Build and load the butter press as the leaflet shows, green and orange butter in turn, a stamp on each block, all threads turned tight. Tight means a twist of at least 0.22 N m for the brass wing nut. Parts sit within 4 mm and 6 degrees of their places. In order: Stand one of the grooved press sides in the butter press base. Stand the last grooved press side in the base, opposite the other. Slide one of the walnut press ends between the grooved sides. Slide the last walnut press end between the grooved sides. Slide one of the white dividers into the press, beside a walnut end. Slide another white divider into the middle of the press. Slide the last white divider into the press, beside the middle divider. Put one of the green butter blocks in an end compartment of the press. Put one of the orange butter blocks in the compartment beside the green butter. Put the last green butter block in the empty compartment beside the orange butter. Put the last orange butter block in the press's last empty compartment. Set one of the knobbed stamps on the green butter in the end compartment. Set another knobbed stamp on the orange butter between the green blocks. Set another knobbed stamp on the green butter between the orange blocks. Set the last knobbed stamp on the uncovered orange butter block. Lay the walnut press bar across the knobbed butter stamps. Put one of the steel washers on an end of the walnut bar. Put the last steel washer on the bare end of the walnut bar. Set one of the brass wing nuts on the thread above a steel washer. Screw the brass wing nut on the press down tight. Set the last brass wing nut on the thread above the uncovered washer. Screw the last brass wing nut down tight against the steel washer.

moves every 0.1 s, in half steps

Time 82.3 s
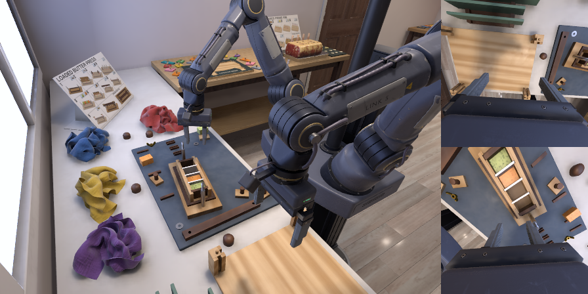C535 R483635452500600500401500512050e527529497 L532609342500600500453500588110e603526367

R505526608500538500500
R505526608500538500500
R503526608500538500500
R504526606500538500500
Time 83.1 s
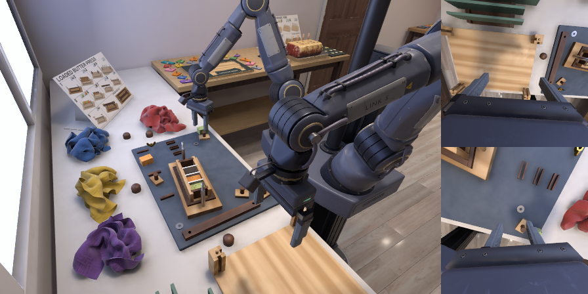C535 R484647499500600500424500565050e533528510 L532609342500600500453500588110e603526367

R504532606500538500500
R504536597500536500500
R503540581502532500500
R504538552502524500500
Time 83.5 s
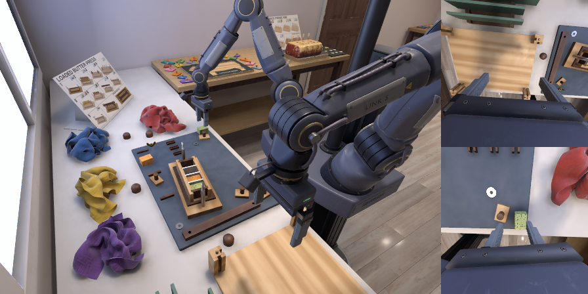C535 R484655520500600500444501583050e529532515 L532609342500600500453500588110e603526367

R502528525500514502500
R502512509
hold
R502498499502500500500
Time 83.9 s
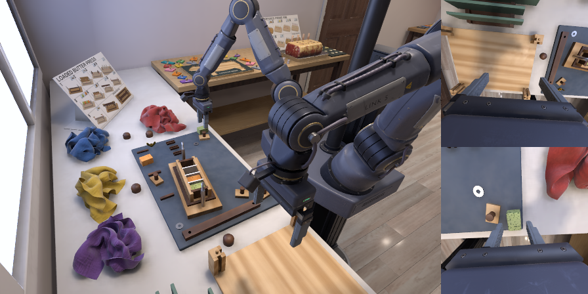C535 R485659523500600499450501586050e526534516 L532609342500600500453500588110e603526367

hold
hold
R500508500
R498518500
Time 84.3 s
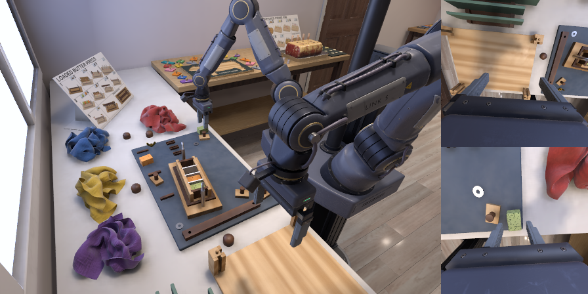C535 R484660523500600500450500586050e525534516 L532609342500600500453500588110e603526367

R499522498
R502518499
R504510501
R502502500
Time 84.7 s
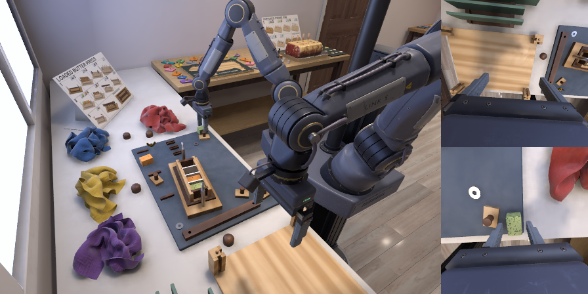C535 R484664523500600500450500586050e522537516 L532609342500600500453500588110e603526367

hold
R502498500500500500477
R502498500
hold
hold
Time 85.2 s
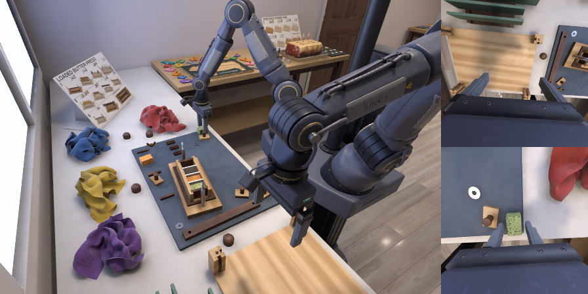C535 R484664523500600500450500586039e522537516 L532609342500600500453500588110e603526367

hold
hold
R502496500
R501480496
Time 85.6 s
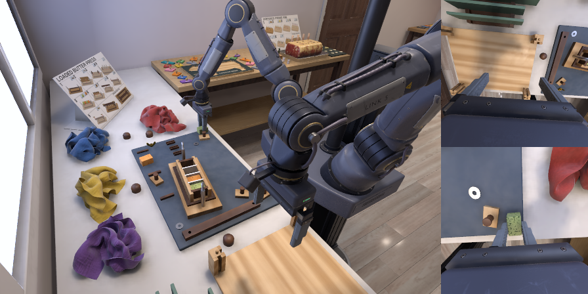C535 R484663523500600500450500586029e522537516 L532609342500600500453500588110e603526367

R501458488
R501442463498502500500
R498436438499504498500
R497440419500504498500
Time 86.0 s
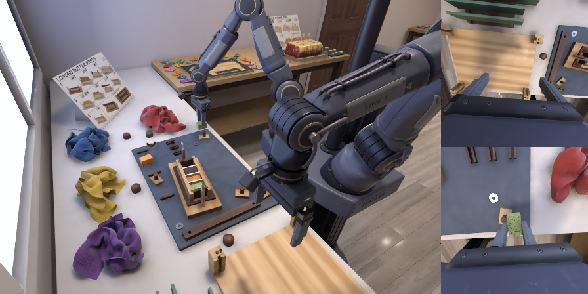C535 R483651513501600499451501587029e530531513 L532609342500600500453500588110e603526367

R495448406500504500500
R496458403498504500500
R495462400498504500500
R495464400498506500500
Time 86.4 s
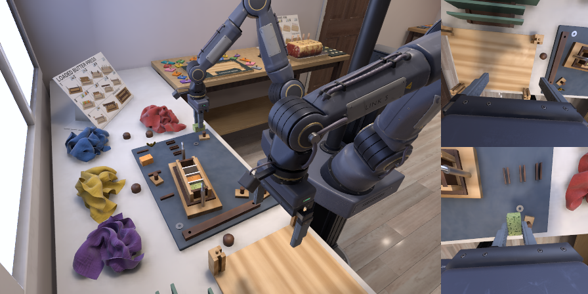C535 R482641491501600499454501589029e534527508 L532609342500600500453500588110e603526367

R497464401
R496464403498504500500
R495462400498504500500
R495464400498504500500
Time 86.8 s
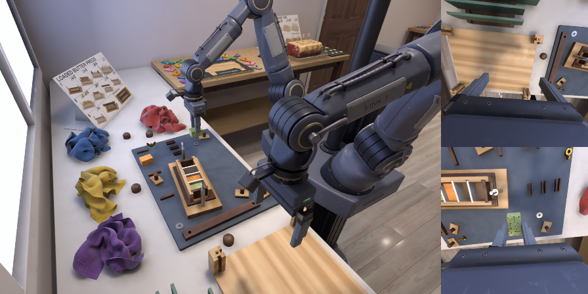C535 R481634470501600498457502590029e534526502 L532609342500600500453500588110e603526367

R495464398498504500500
R495466400496504499500
R495472400496504499500
R496494403498504500500
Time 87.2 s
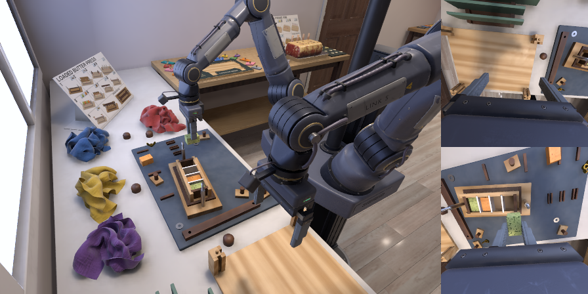C535 R479627447502600496460504592029e530527494 L532609342500600500453500588110e603526367

R495522406498504500500
R496556429498504500500
R500576459498504500500
R500570482
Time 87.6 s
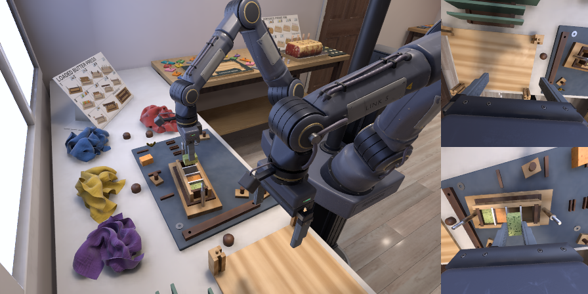C535 R478640433503600496463505593029e521533481 L532609342500600500453500588110e603526367

R501548496498502501500
R502524500
R501506502
hold
hold
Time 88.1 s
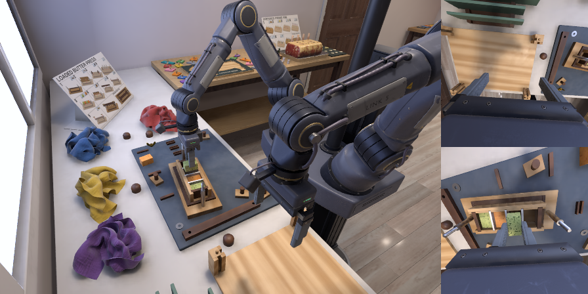C535 R478645433502600495464506593029e519535479 L532609342500600500453500588110e603526367

R501500502
R502504500
R502508500500500502500
R502510500
